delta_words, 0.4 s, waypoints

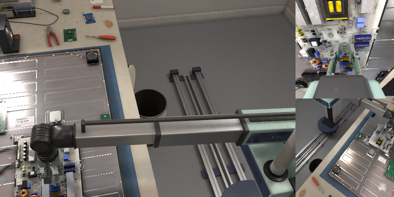R -298 1102 565, 0 100 0, 98 0 20, 26. Camera 1976, 3 76 65, 100 -4 0

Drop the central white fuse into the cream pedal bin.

R down 15 tipaway 0
